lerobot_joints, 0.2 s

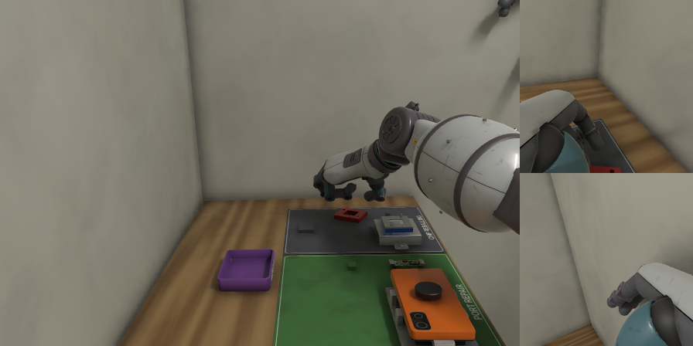R joints 51 14 7 126 47 -91 41, 679 -157 399, 25 73 -63, 96 -10 26, 119, tips 21 -14 152, 30 130 154, 6 130 155. L joints 65 25 -46 75 26 -51 76, 946 102 45, 27 -51 -82, -90 -45 -1, 34, tips 23 -21 139, 23 -95 140, 9 -54 92. Torso joints 511. Camera 402 949 397, 66 -70 -28, -74 -67 -6
{"right_j1.pos": 50.8, "right_j2.pos": 13.8, "right_j3.pos": 7.3, "right_j4.pos": 126.1, "right_j5.pos": 47.1, "right_j6.pos": -91.3, "right_j7.pos": 41.2, "right_grip.pos": 100, "right_thumb_x.pos": 21.3, "right_thumb_y.pos": -13.5, "right_thumb_z.pos": 151.9, "right_index_x.pos": 30.0, "right_index_y.pos": 129.6, "right_index_z.pos": 153.6, "right_middle_x.pos": 5.7, "right_middle_y.pos": 130.2, "right_middle_z.pos": 154.5, "left_j1.pos": 65.1, "left_j2.pos": 24.6, "left_j3.pos": -45.6, "left_j4.pos": 75.0, "left_j5.pos": 26.0, "left_j6.pos": -51.4, "left_j7.pos": 76.1, "left_grip.pos": 28, "left_thumb_x.pos": 22.8, "left_thumb_y.pos": -20.7, "left_thumb_z.pos": 138.7, "left_index_x.pos": 23.5, "left_index_y.pos": -95.3, "left_index_z.pos": 140.0, "left_middle_x.pos": 8.9, "left_middle_y.pos": -53.9, "left_middle_z.pos": 92.3, "t1.pos": 511.0}

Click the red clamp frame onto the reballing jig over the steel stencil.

{"right_j1.pos": 50.8, "right_j2.pos": 13.8, "right_j3.pos": 7.3, "right_j4.pos": 126.0, "right_j5.pos": 47.1, "right_j6.pos": -91.3, "right_j7.pos": 41.2, "right_grip.pos": 100, "right_thumb_x.pos": 21.2, "right_thumb_y.pos": -13.5, "right_thumb_z.pos": 151.9, "right_index_x.pos": 30.0, "right_index_y.pos": 129.5, "right_index_z.pos": 153.6, "right_middle_x.pos": 5.7, "right_middle_y.pos": 130.2, "right_middle_z.pos": 154.5, "left_j1.pos": 67.4, "left_j2.pos": 26.2, "left_j3.pos": -47.5, "left_j4.pos": 71.3, "left_j5.pos": 39.8, "left_j6.pos": -46.3, "left_j7.pos": 61.7, "left_grip.pos": 28, "left_thumb_x.pos": 23.3, "left_thumb_y.pos": -20.5, "left_thumb_z.pos": 138.0, "left_index_x.pos": 22.9, "left_index_y.pos": -95.9, "left_index_z.pos": 139.6, "left_middle_x.pos": 8.9, "left_middle_y.pos": -54.0, "left_middle_z.pos": 91.8, "t1.pos": 511.0}
